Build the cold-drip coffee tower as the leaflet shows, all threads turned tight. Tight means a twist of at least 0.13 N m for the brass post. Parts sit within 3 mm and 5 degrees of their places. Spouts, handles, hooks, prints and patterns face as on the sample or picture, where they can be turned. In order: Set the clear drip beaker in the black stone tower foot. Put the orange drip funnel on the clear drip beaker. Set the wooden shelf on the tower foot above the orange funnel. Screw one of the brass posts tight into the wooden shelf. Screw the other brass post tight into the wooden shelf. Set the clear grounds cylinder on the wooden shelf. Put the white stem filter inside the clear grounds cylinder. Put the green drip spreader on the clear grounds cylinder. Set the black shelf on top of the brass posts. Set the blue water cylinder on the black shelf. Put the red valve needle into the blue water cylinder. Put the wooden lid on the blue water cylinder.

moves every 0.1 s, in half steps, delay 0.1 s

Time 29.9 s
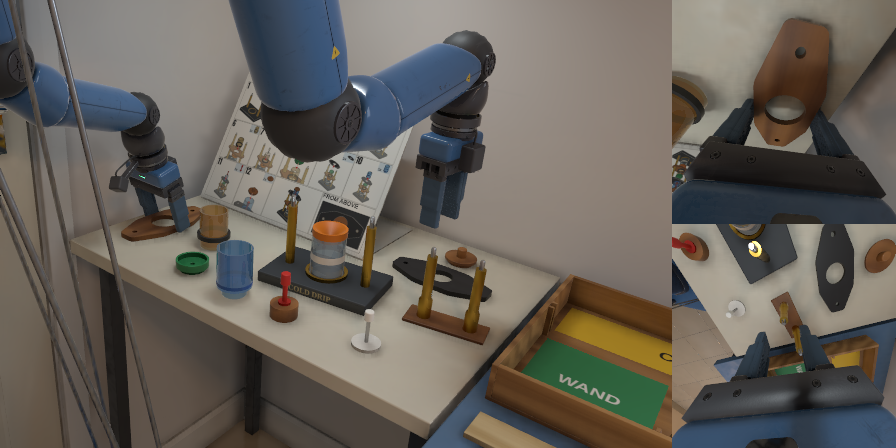C523 R546590472500600500566500576044e498537408 L429631541515596523418500557079e395542460

hold
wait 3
L500490500500502500500
L500478500
L499458498500506500500
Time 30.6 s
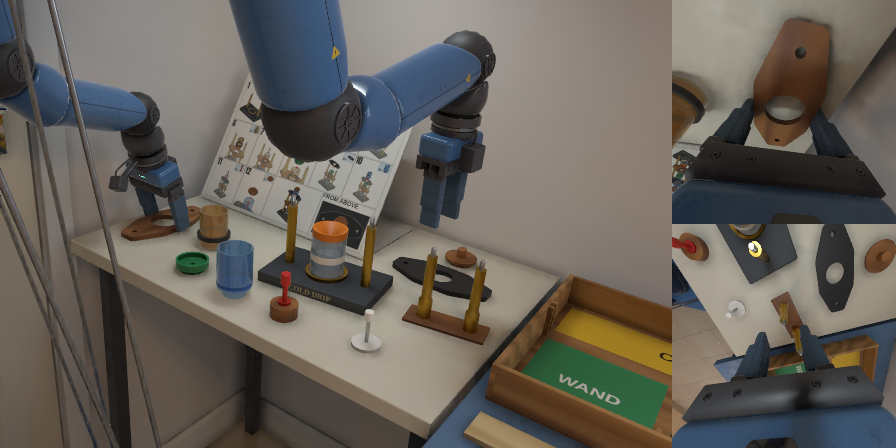C523 R546590472500600500566500576044e498537408 L429630541516596522419500558079e395542459

L501440494498510501500
L503430485500516503500
L508428472500522503500
L515444443497526503500
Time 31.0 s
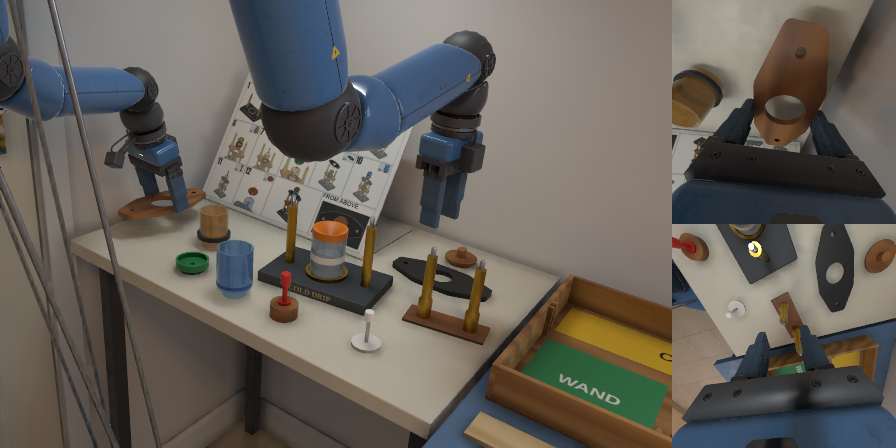C523 R546590472500600500566500576044e498537408 L429617539517596521424499566079e392543453

L524462418495528504500
L528476405497530503500
L531480399497530503500
L530482398497530503500
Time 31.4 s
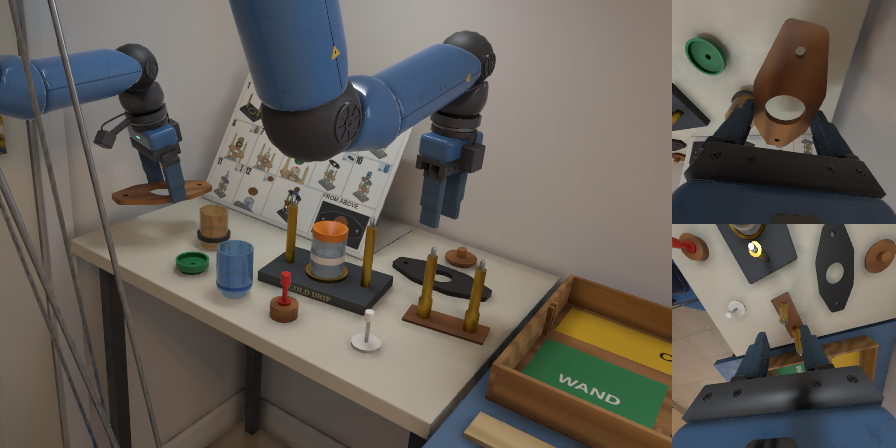C523 R546590472500600500566500576044e498537408 L433609524518597516438499578079e389543443

L531482399498532501500
L539482403497534500500
L547482409497536500500
L557480422497536500500
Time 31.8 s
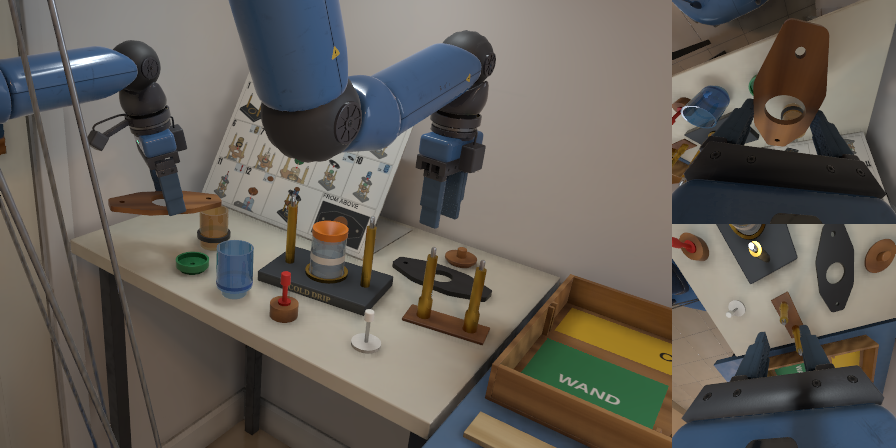C523 R546590472500600500566500576044e498537408 L442604500519598509461499592079e379542432

L566480433497536500500
L576480448496536498500
L585480461497536497500
L592480473497538497500
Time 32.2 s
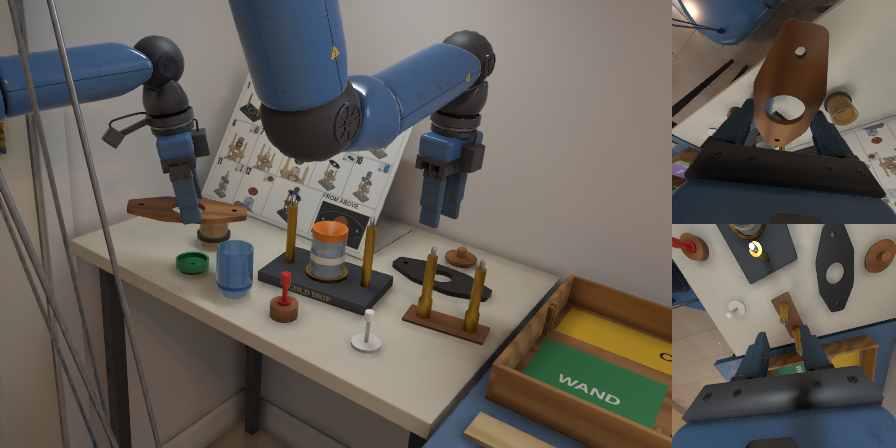C523 R546590472500600500566500576044e498537408 L457600487521598502488500599079e381543438

L597482482497538497500
L600480490497536497500
L603480496499536496500
L604480497501536494500
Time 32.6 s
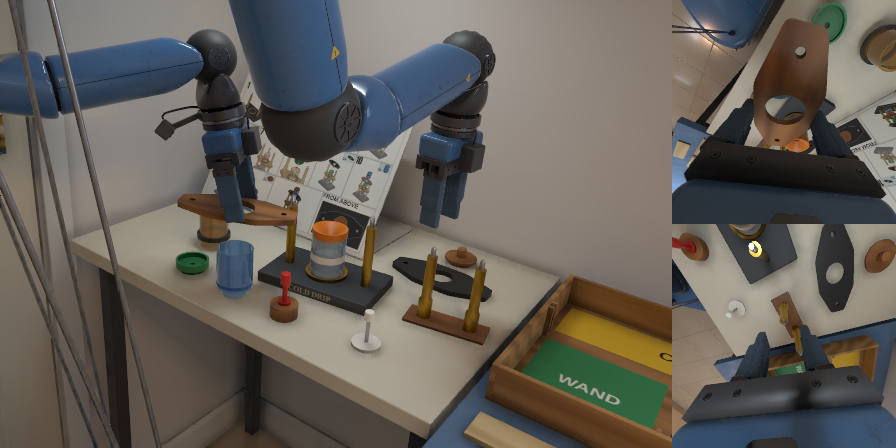C523 R546590472500600500566500576044e498537408 L478596483523597495516501599079e397543448

L598480497501534494500
L584482498499528496500
L567486499499522496500
L546490499499516496500
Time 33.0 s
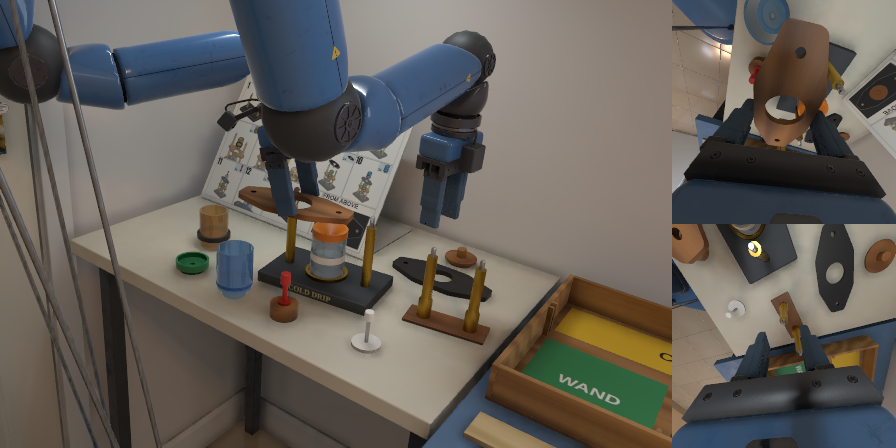C523 R546590472500600500566500576044e498537408 L498592483524597489539501592079e413539455

L526494500500510497500
L512496498
hold
hold
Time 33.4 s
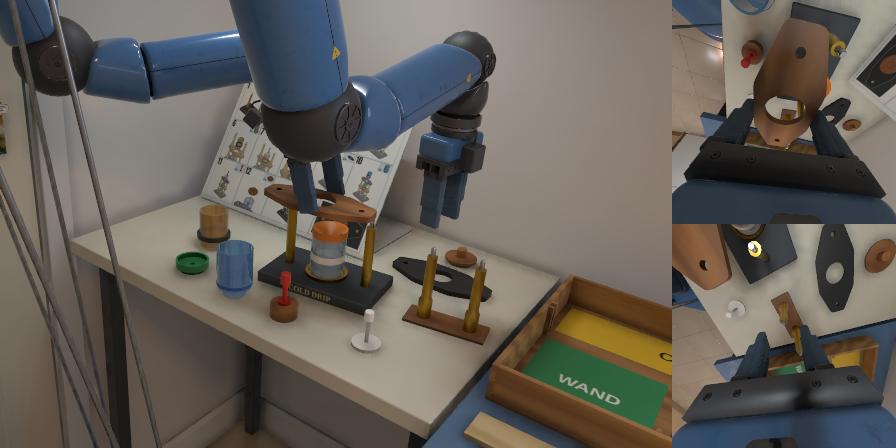C523 R546590472500600500566500576044e498537408 L503591482525596487545500589079e416538456

hold
hold
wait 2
L503500510
L508502519
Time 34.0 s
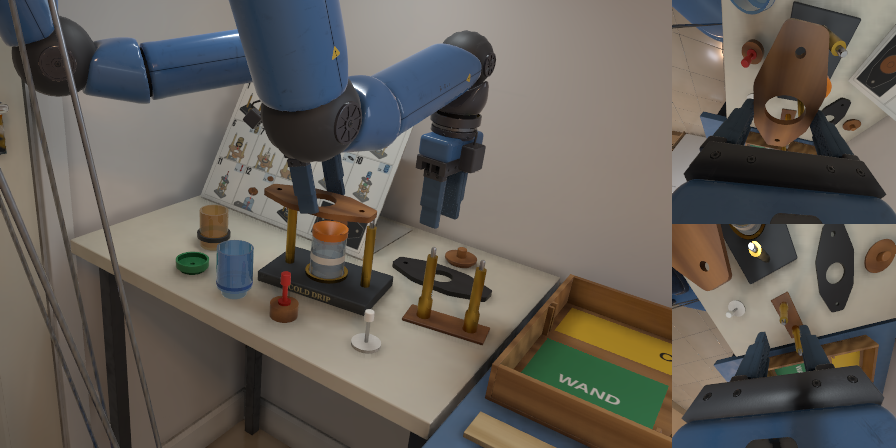C523 R546590472500600500566500576044e498537408 L503591483525596488545500590079e416538456

L514504530
L519506536
L519506536
L514508530
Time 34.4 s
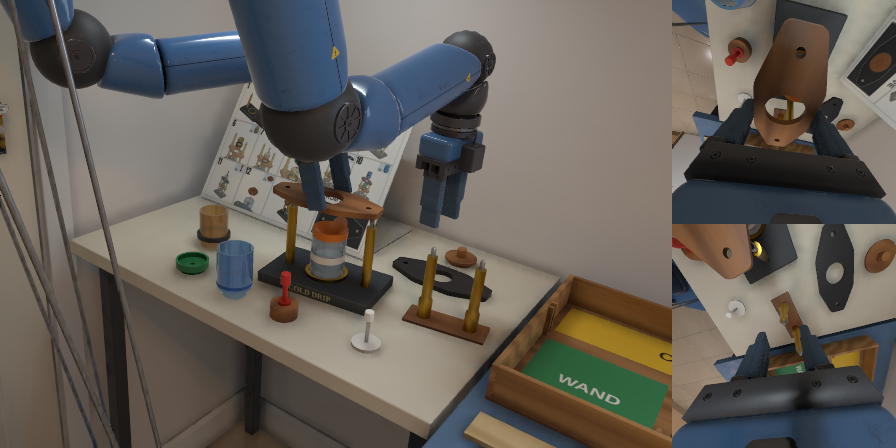C523 R546590472500600500566500576044e498537408 L507593489524596487545500590079e421536460

L509508521
L505508512
L501510504
L500512500
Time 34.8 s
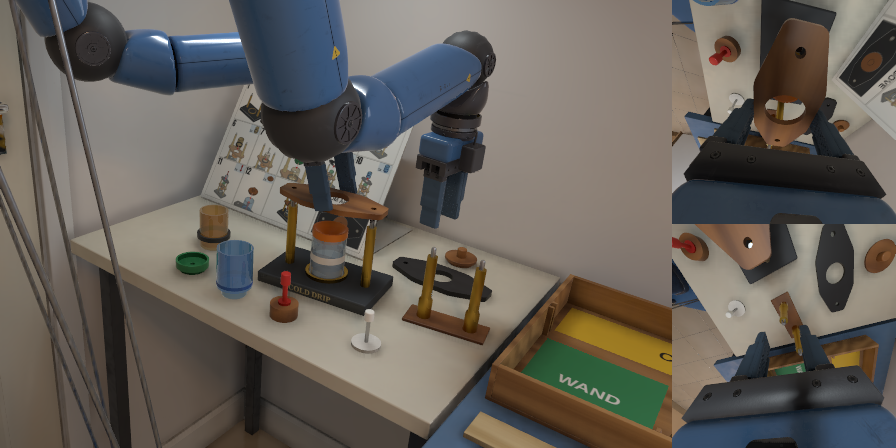C523 R546590472500600500566500576044e498537408 L509595494525596487545500590079e424534463

L500512497
L499512498
L500508500
hold
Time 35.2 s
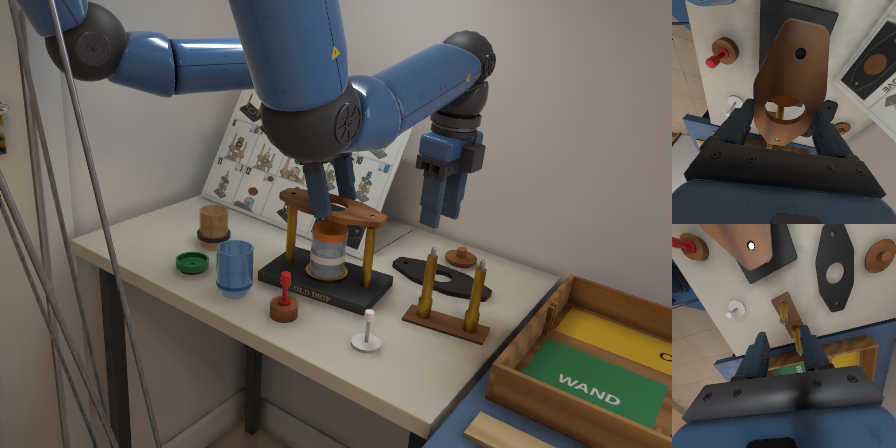C523 R546590472500600500566500576044e498537408 L509597493524596488545500590079e424534463

hold
hold
L499504498
L499510498
L500514500
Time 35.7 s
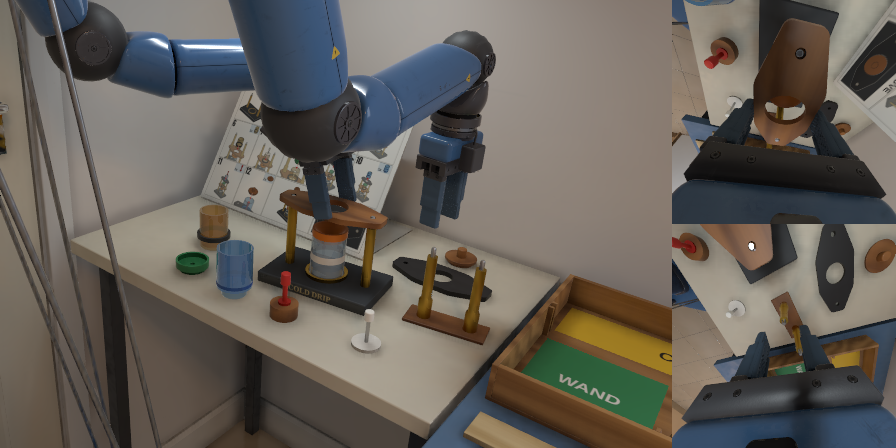C523 R546590472500600500566500576044e498537408 L509599493525596488545500590079e424534463

L500512500500500500513
hold
hold
hold
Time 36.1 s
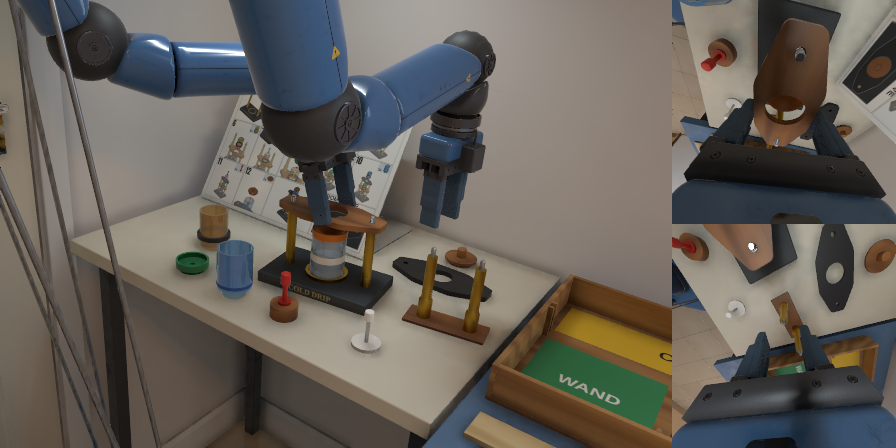C523 R546590472500600500566500576044e498537408 L509600493525596488545500590079e424534463

hold
L500500500
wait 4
R500500500500496500500 L498490501
R500502500500490500500 L494480502
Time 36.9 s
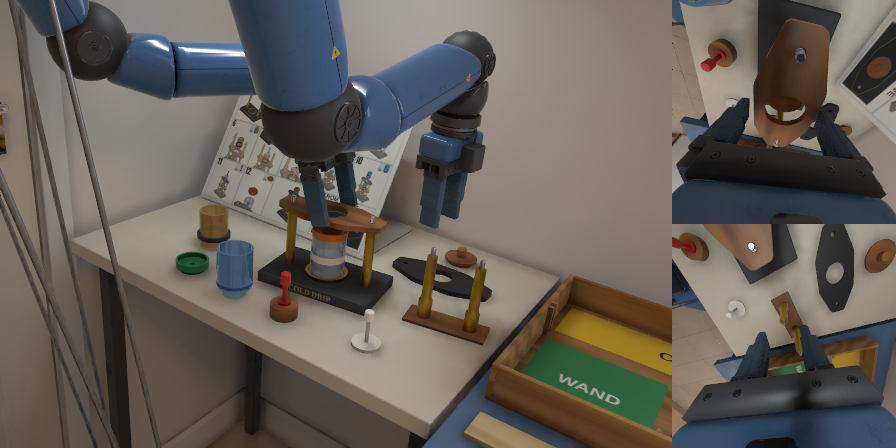C523 R546590472500600500565500576044e498537408 L509600493525596488545500590092e424534463

R500506500500482500500 L488466505
R499508498500474500500 L485456507502502499500
R499510498500466500500 L476464512507510499500
R499512498500460500500 L466480515512520498486
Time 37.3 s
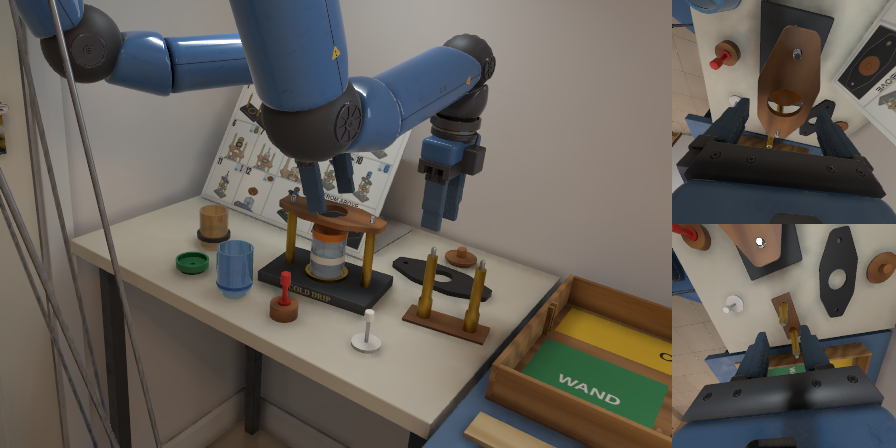C523 R546591472500600500552500585044e498537408 L506592495525596488546499589092e421536462

R500512500500458500500 L452496521517532499500
R498514501500456500500 L442506527524542501500
R498514501500456500500 L432512530528548503500
R499512498500458500500 L426514535531552503500
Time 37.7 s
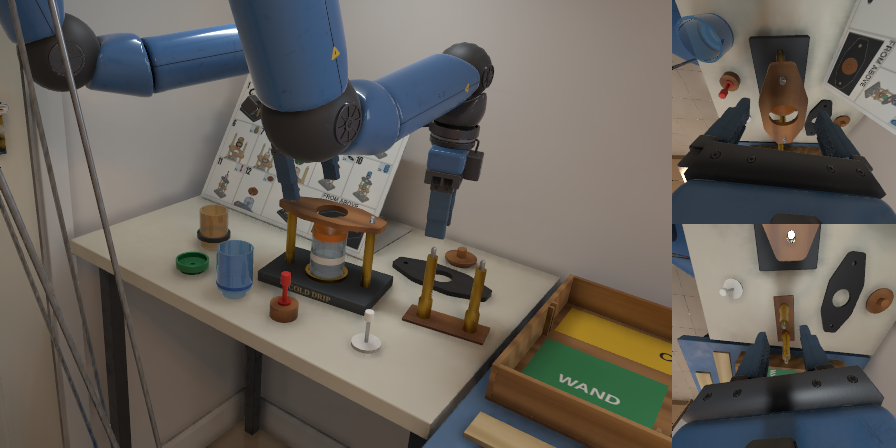C523 R546594472500600500522500598044e498537408 L495592500523597497568486572078e412539459

R499510498502464499500 L423514535532556505500
R499508498502470499500 L423514535531556506500
R499506498500478500500 L423512535530556509500
R500502500500488500500 L426512535532556510500
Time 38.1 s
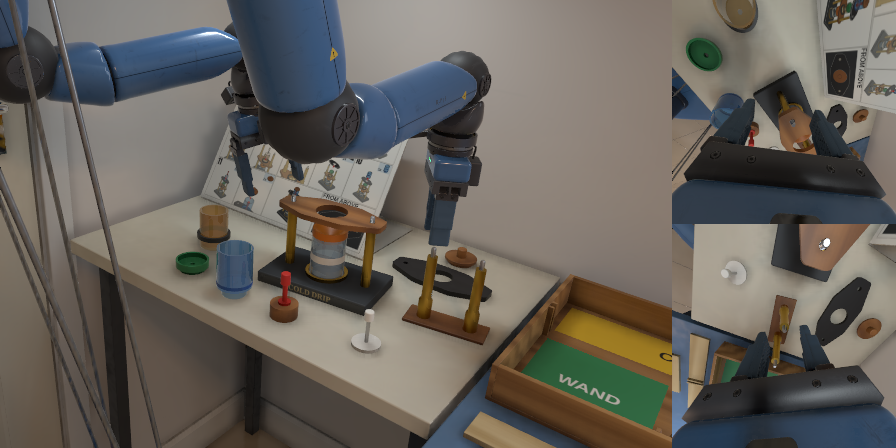C523 R546597471500600500496500600044e497537408 L478595508521597510591477534078e401542453

R501500502500496500500 L426514535531556513500
L426514535531554516500
L429518533530554517500
L436526529527552517500
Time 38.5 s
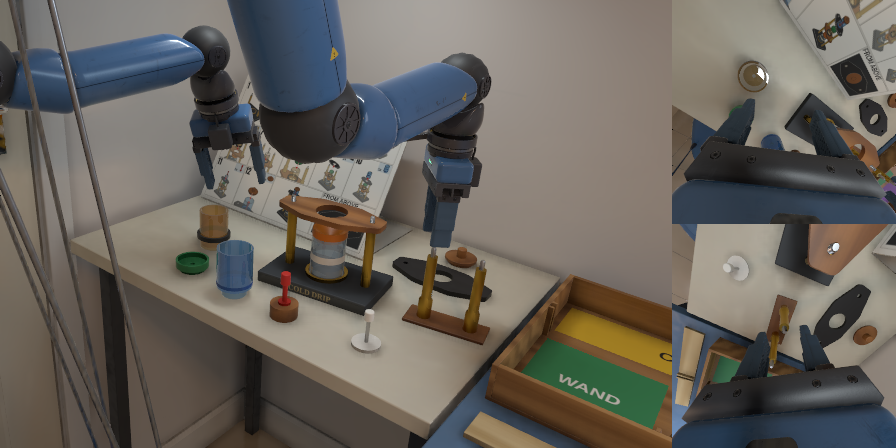C523 R546597472500600500493500600044e497537408 L462598515519595524598483489078e391543446

L454540520523542515500
L473548512519532513500
L489540506513520510500
L497524503507510505500
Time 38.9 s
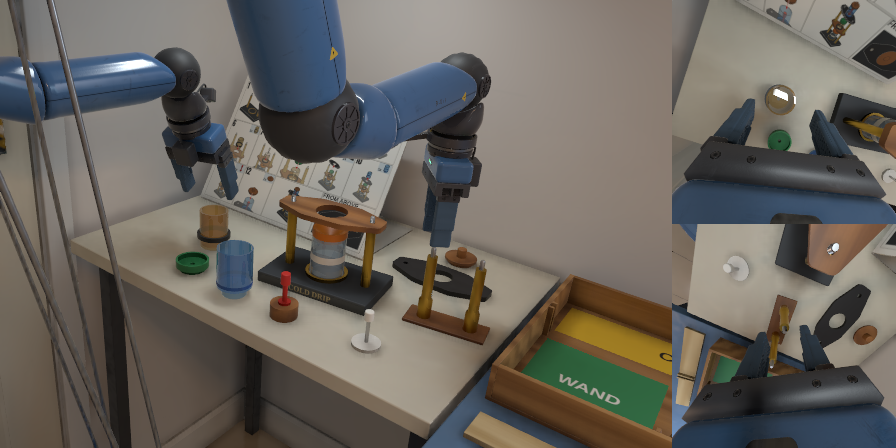C523 R546597471500600500493500600044e497537408 L453607519517593534591498459078e388543442

L500512500
hold
L500498500500500500500
hold
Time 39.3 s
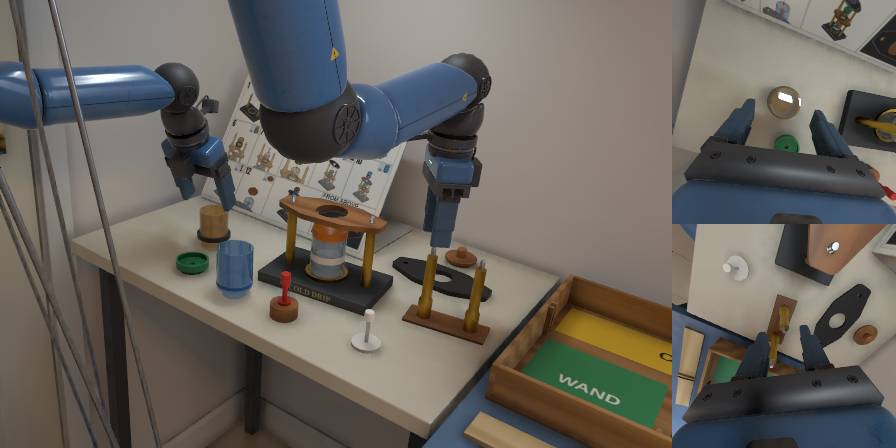C523 R546597472500600500493500600044e497537408 L453609520517592535590500457078e388543442

R500502500
R500510500
R500520500
R500538500
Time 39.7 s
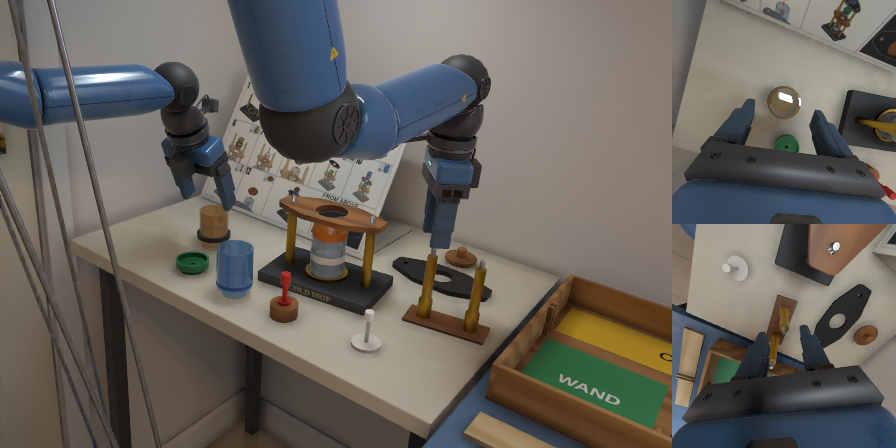C523 R546599472500600500493500600044e498537408 L453609520517592535590500456078e388543442

R500550500
R500550500
R500544500
R500532500
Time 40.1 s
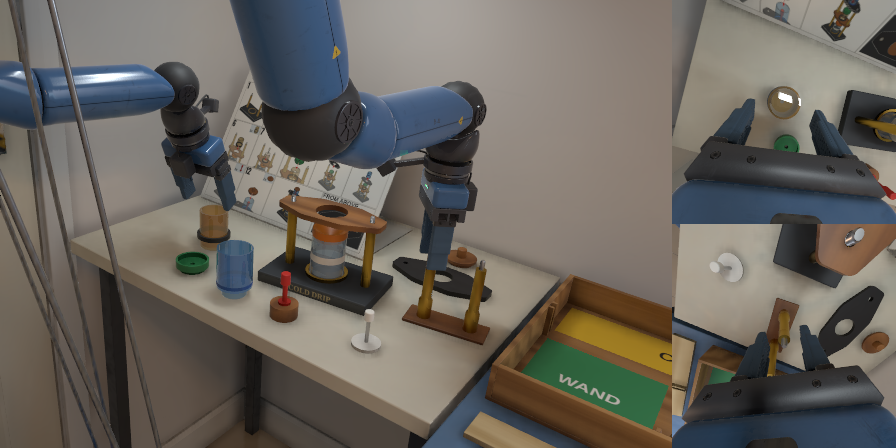C523 R546609472500600500493500600044e498537409 L453609520517592535590500457078e388543442

R500520500
R500508500 L499500498
R499502498
hold
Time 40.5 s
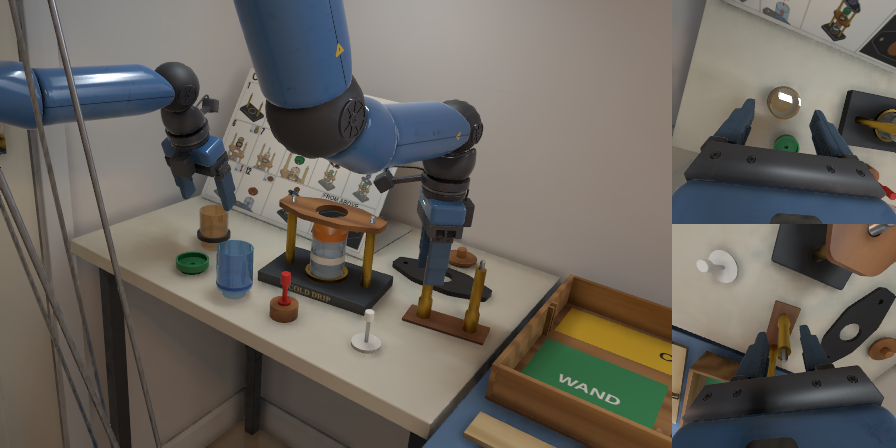C523 R546613472500600500493500600044e499536410 L453609520517592535590500457078e388543442

R500500500500500500460
R500500500500500500460
R500498500500500500460
hold
hold
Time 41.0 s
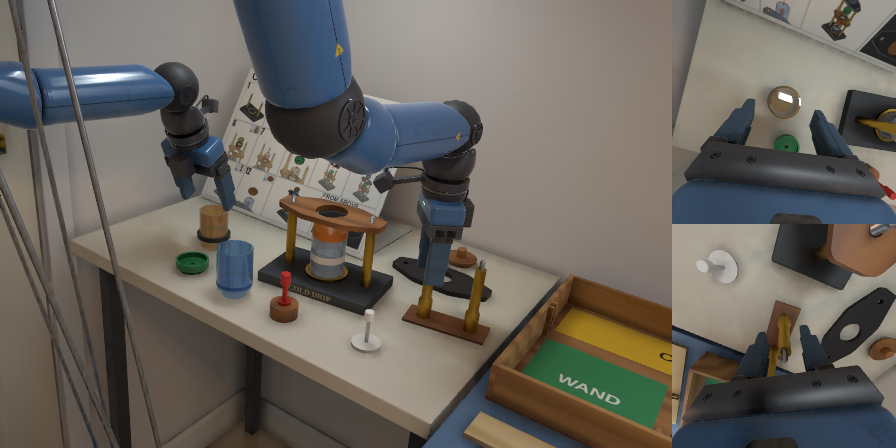C523 R546613472500600500493500600042e499536410 L453609520517592535590500457078e388543442

R500500500500500500466
hold
hold
hold
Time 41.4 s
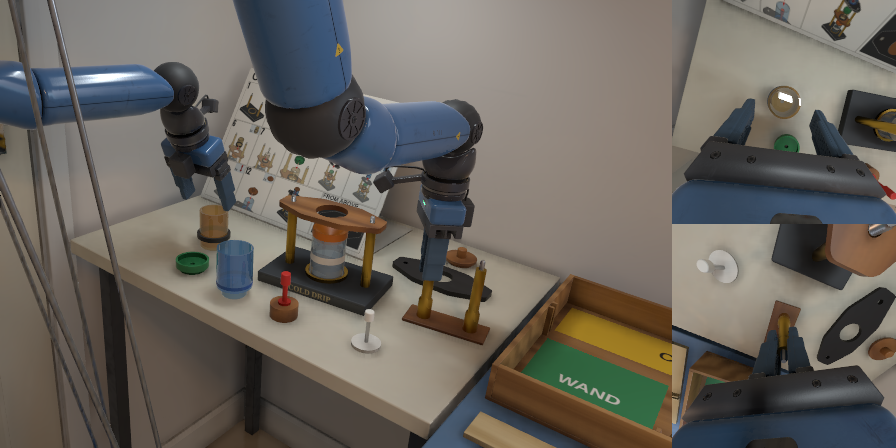C523 R546613472500600500493500600016e499536410 L453609520517592535590500457078e388543442

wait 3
R500492500
R500480500500498500500
R500460500500492500500
R497442500500484500500
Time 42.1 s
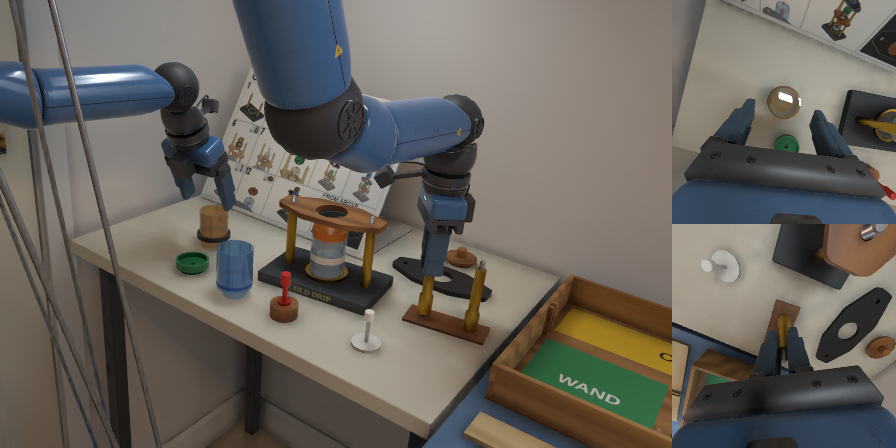C523 R546608472500600500490500600016e498537409 L453609520517592535590500457078e388543442

R485432497500474500500
R468432495500466500500
R441442494500458500500
R420454491500452500500
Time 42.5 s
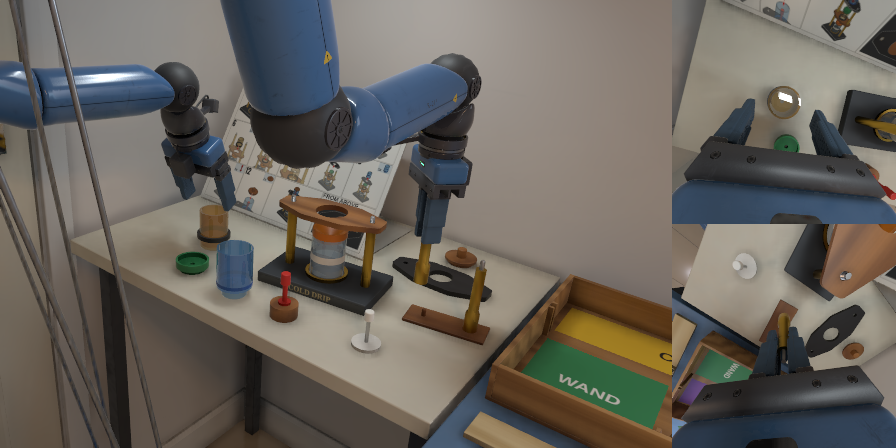C523 R541596471500600500470500595016e495538406 L453609520517592535590500457078e388543442

R409460490500448500500
R405458495498446501500
R410456507498444501500
R414456522500444500500
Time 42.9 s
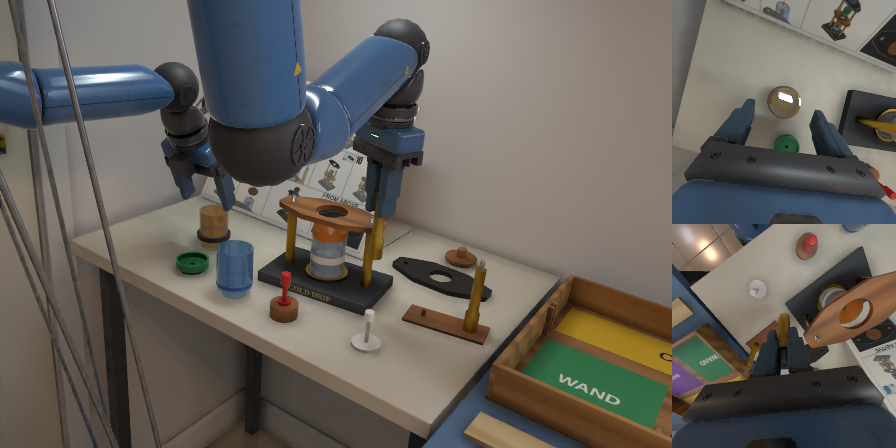C523 R519585470500600500431500573016e486541399 L453609520517592535590500457078e388543442

R421458539503444500500
R426458555503444500500
R436458571503448500500
R445460579503452500500 L500500500
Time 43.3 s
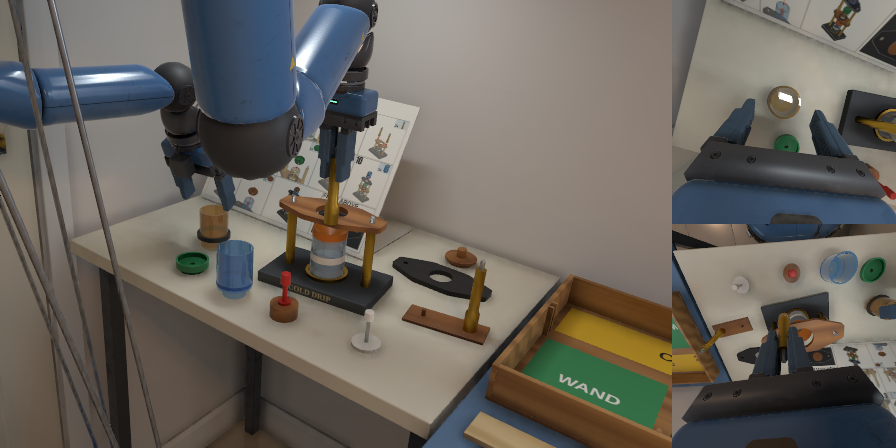C523 R505577479501600502410500543016e484541403 L453609520517592535590500457078e388543442

R452462583504454499500
R455464584503454497500
R461474576502456499500
R467486564502460499500
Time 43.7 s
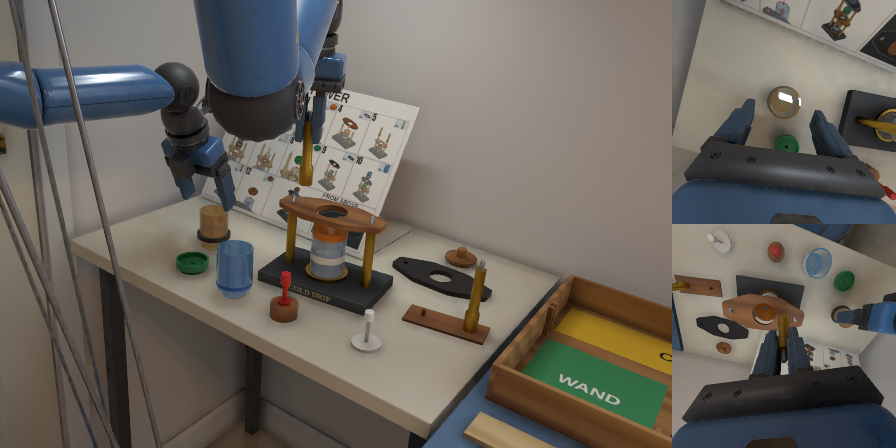C523 R494570497501600504400501509016e483536418 L453609520517592535590500457078e388543442

R476512543497464500500
R486530524494468499500
R495532509496478501500
R500522500498488501500
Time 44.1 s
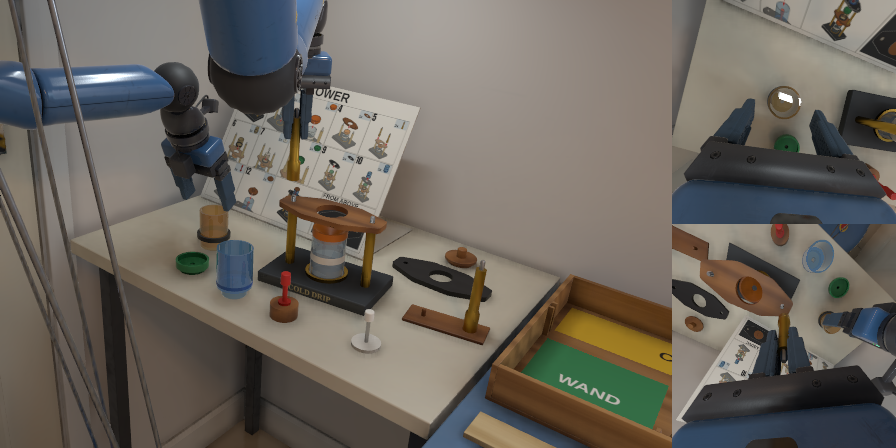C523 R490573506500600501402501483016e482531427 L453609520517592535590500457078e388543442

R500510497
hold
R500498500
hold
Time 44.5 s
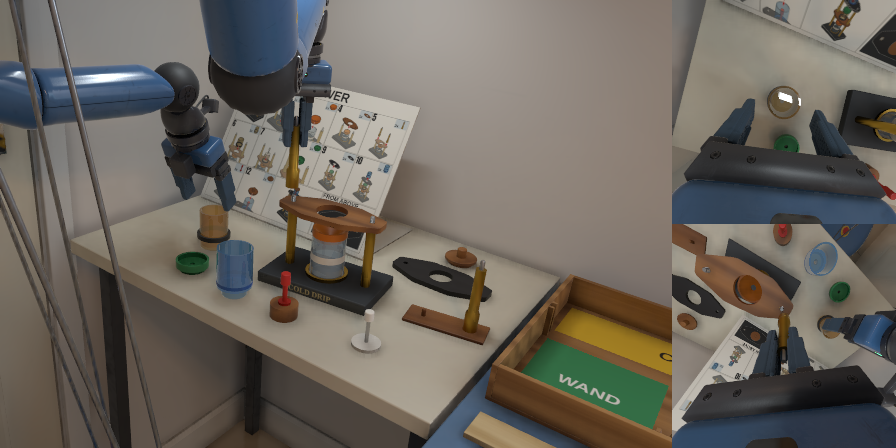C523 R490576505500600500402500479016e482531427 L453609520517592535590500457078e388543442

hold
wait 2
R501500494
R504500489
R504502486
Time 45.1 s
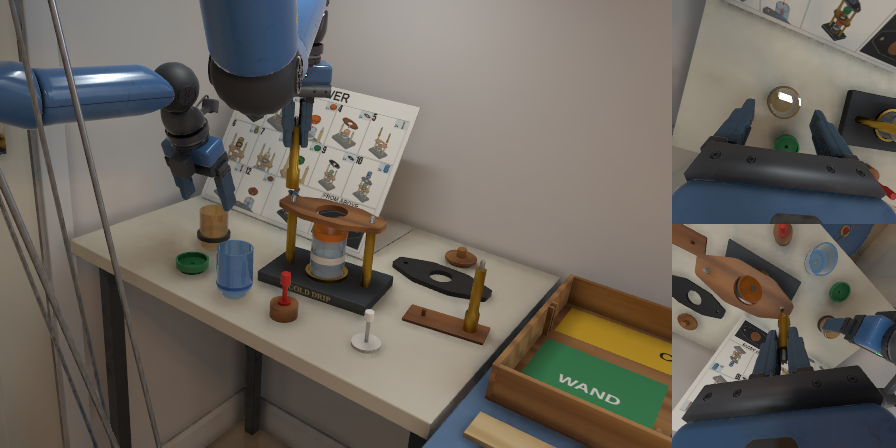C523 R490576505500600501402500479016e482532426 L453609520517592535590500457078e388543442

R504504486
R503504487
R502504493499500498500
R500508497
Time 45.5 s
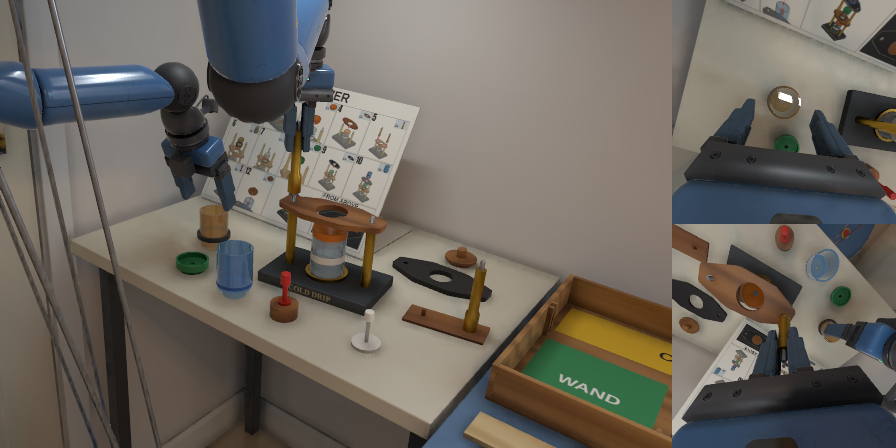C523 R491577502500600500402500479016e482533424 L453609520517592535590500457078e388543442

R499512498
R500512500
R500510500
R500506500
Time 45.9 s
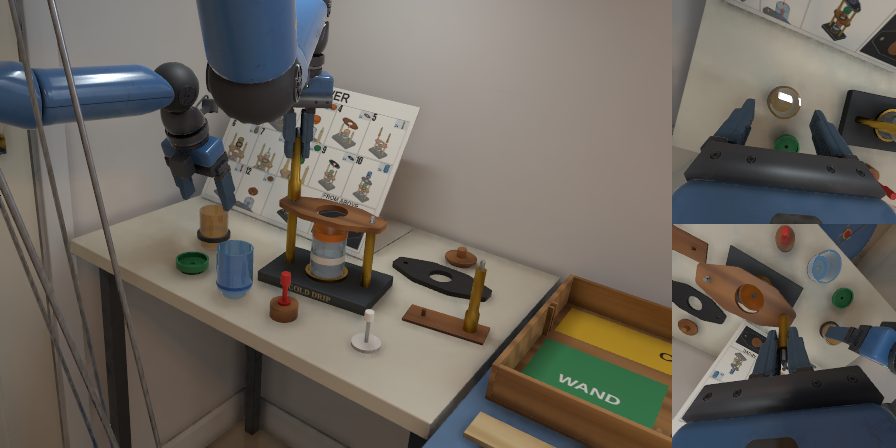C523 R491580502500600500402500479016e482533424 L453609520517592535590500457078e388543442

hold
hold
hold
R500502500500546500500
R500502500500590500500
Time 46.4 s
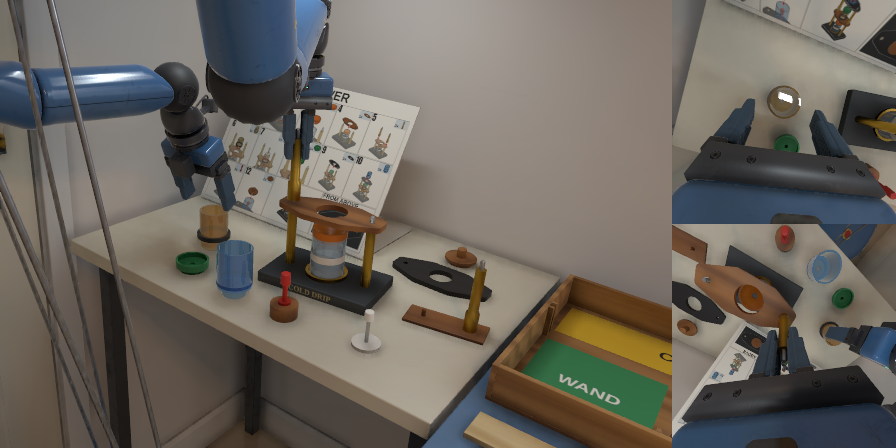C523 R491580502500600500401500484016e482533424 L453609519517592535590500457078e388543442

R500502500500606500500
R501502502500610500500
R501502502500610500500
R501502502500610500500
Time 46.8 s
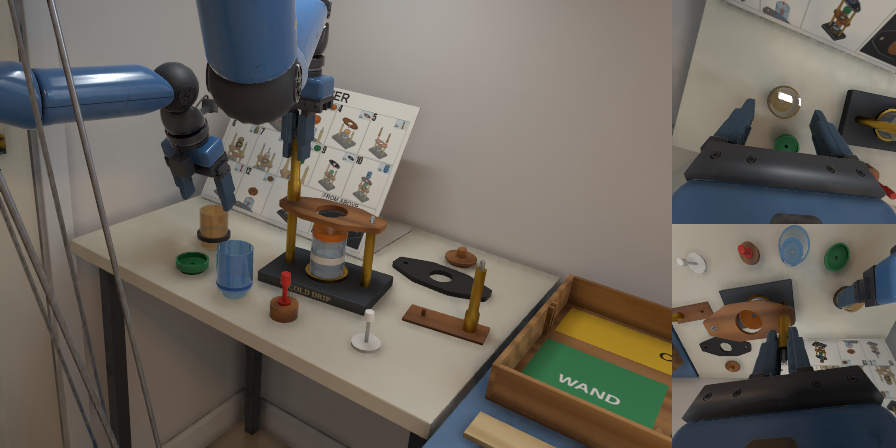C523 R491580502500600500419500559016e482533424 L453609519517592535590500457078e388543442

R501502502500610500500
R501502502500608500500
R501502502502608499500
R501502502502610499500
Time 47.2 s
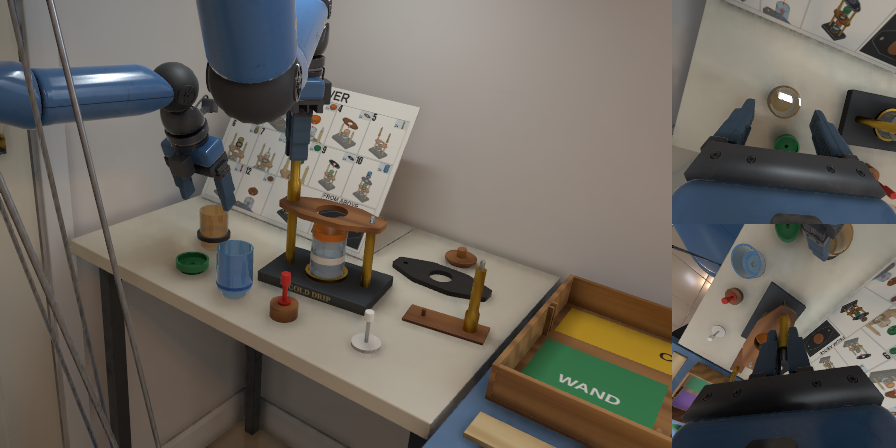C523 R491580502500600500477500597016e482533424 L453609519517592535590500457078e388543442

R501502502500610500500
R501502502500610500500
R500502500500608500500
R501502502500608500500
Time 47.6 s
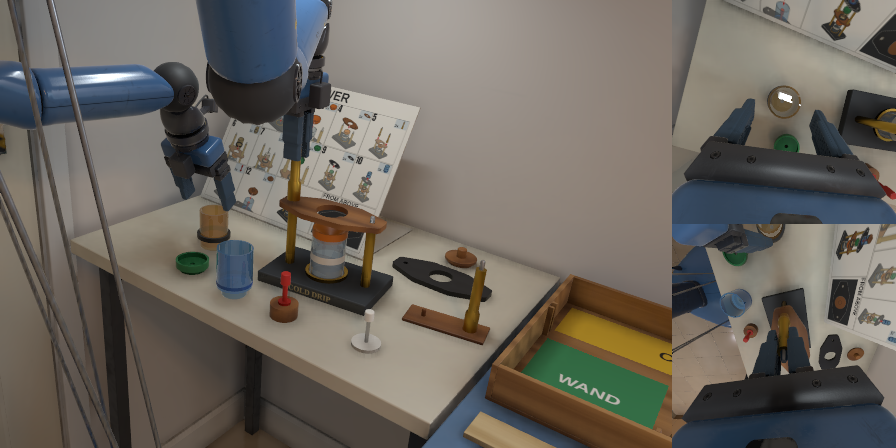C523 R491580502500600500564500577016e482533424 L453609519517592535590500457078e388543442

R501502502500610500500
R500504500500602500510
R501504502500562500508
R501504502500522500500
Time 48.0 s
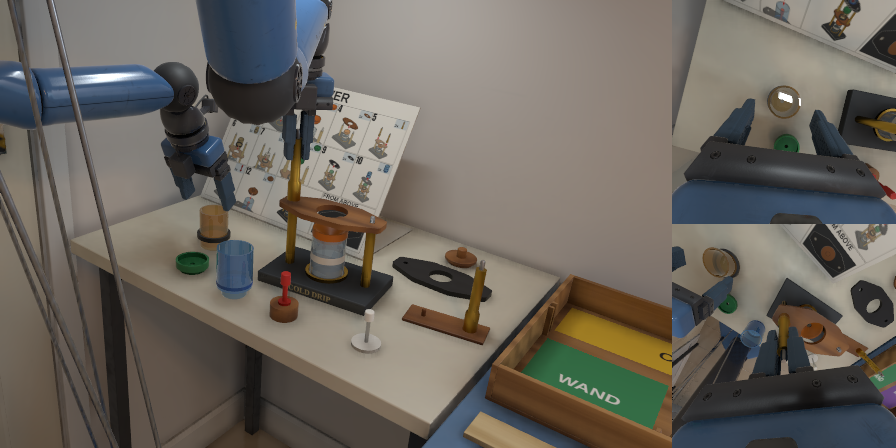C523 R491580502500600500599500512016e482533424 L453609519517592535590500457078e388543442

R500502500
R500498500500492500500
R499498498500456500500
R499498498500418500500
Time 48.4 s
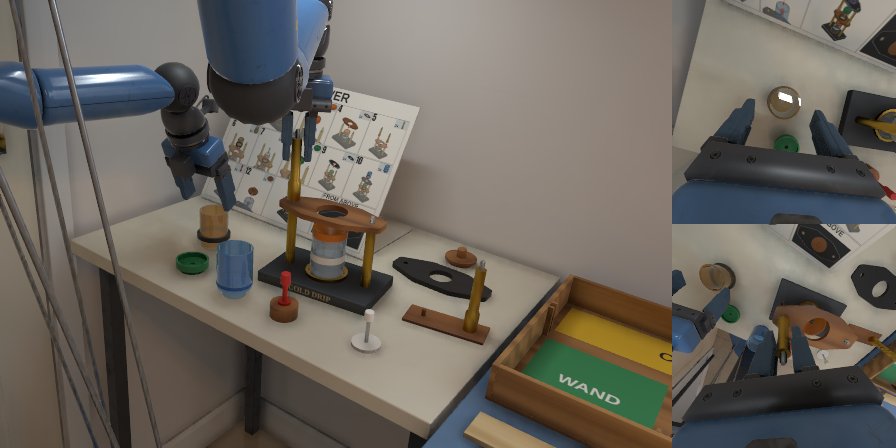C523 R491580502500600500599500514024e482533424 L453609520517592535590500457078e388543442

R499500498500400500500
R500500500500398500500
R500500500500398500500
R500500500500398500500
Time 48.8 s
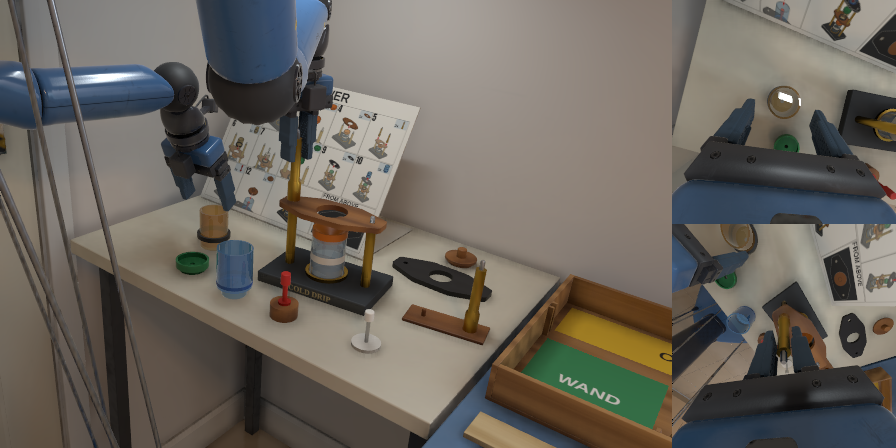C523 R491580502500600500563500577024e482533424 L453609520517592535590500457078e388543442

R500498500500396500500
R500498500500396500500
R500498500500398500500
R500500500500398500500
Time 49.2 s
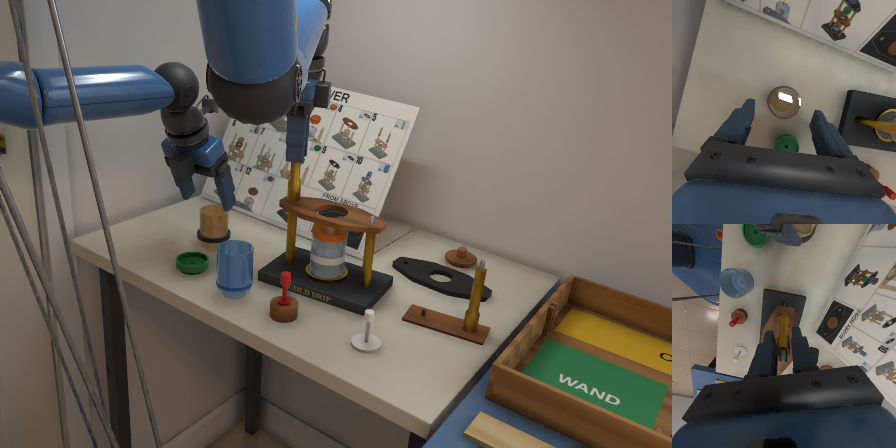C523 R491580502500600500491500600024e482533424 L453609520517592535590500457078e388543442

R500500500500396500500
R500500500500396500500
R500500500500398500500
R502500499500398500500
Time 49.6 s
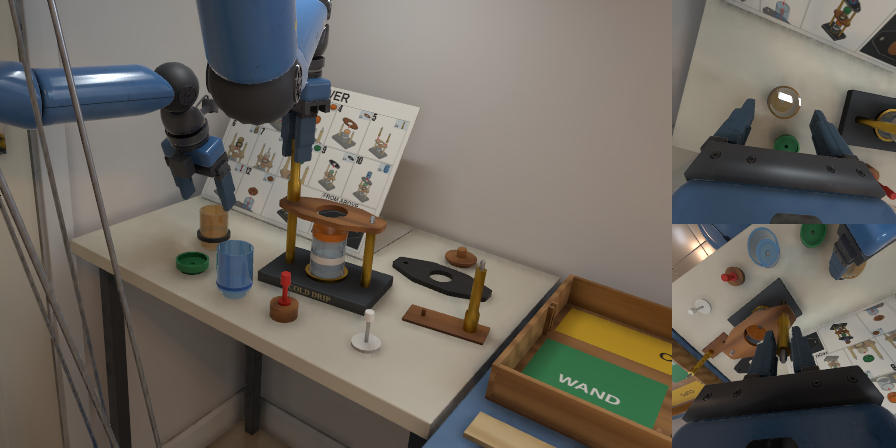C523 R491580502500600500430500571024e482533424 L453609520517592535590500457078e388543442

R500498497500396500500
R499498498500396500500
R500500500500398500500
R500500500499398498500
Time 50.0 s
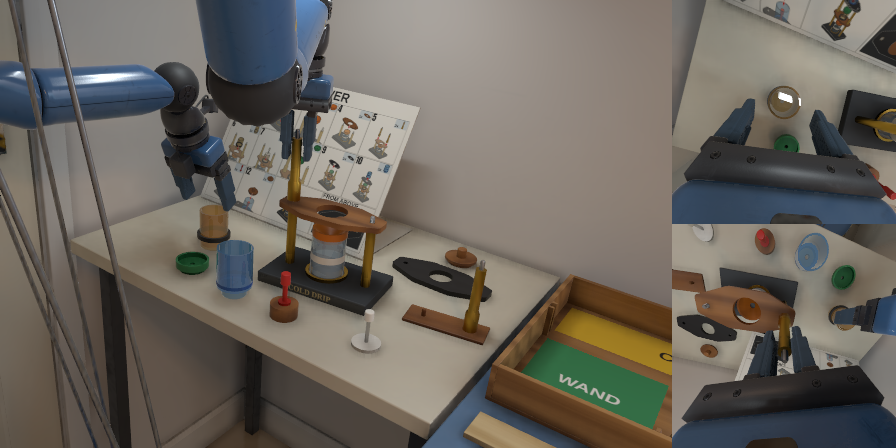C523 R491580502500600500400500492024e482533423 L453609520517592535590500457078e388543442

R500500500499396498500
R500498500500396500500
R500498500500398500500
R500500500500398500500
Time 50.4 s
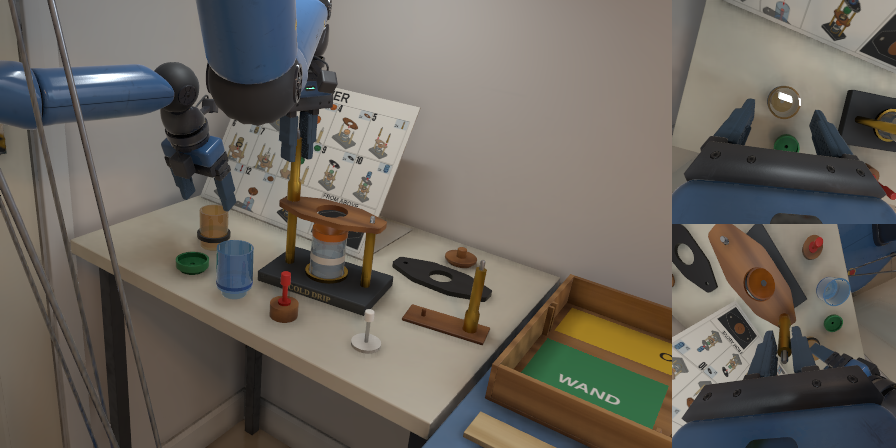C523 R491580502500600500428500431024e482533423 L453609520517592535590500457078e388543442

R499500498500398500500
R500498500500396500500
R500500500500396500500
R500500500500398500500
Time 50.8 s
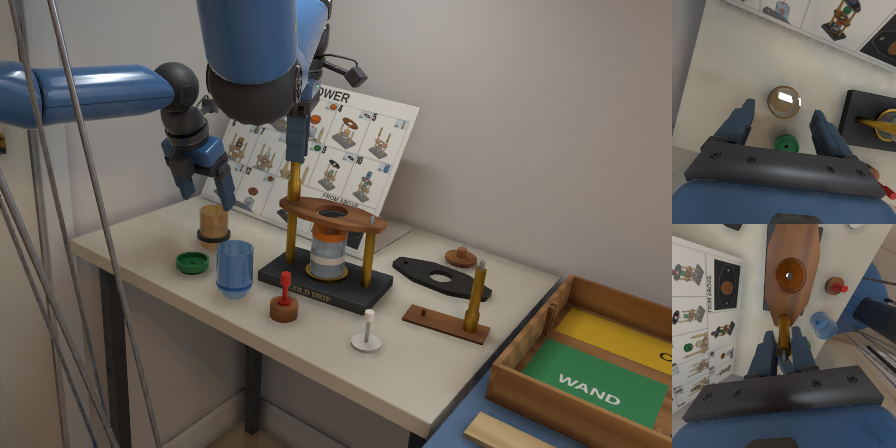C523 R491580502500600500497500400024e482533423 L453609520517592535590500457078e388543442

R500500500500398500500
R500498500500404500500
R500498500500440500500
R499500498500478500500
